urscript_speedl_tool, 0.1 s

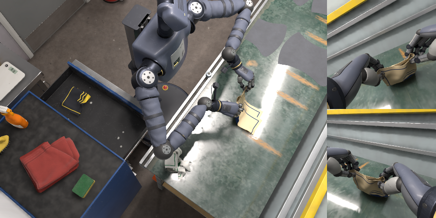R 369 1416 607, 48 78 40, 84 -28 -46, 0, tips 16 45 121, 22 59 125, 4 58 124, -13 54 122, -28 57 109. L 421 1416 701, 12 93 -36, -84 28 46, 0, tips 15 -46 121, 22 -57 125, 4 -56 124, -12 -53 122, -27 -55 109. Base. Camera 1581, -1 92 38, 100 2 0

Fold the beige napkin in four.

speedl(in_tool([0.082, 0.070, -0.101, 0.14, -0.01, 0.10]), a=5) # right
rq_move(255) # right
set_thumb([0.000, 0.000, 0.000]) # right
set_index([0.000, 0.000, 0.000]) # right
set_middle([0.000, 0.000, 0.000]) # right
set_ring([0.000, 0.000, 0.000]) # right
set_little([0.000, 0.000, 0.000]) # right
speedl(in_tool([0.031, -0.072, -0.129, -0.14, -0.01, 0.01]), a=5) # left
rq_move(255) # left
set_thumb([0.000, 0.000, 0.000]) # left
set_index([0.000, 0.000, 0.000]) # left
set_middle([0.000, 0.000, 0.000]) # left
set_ring([0.000, 0.000, 0.000]) # left
set_little([0.000, 0.000, 0.000]) # left
set_base([0.000, 0.000, 0.00])
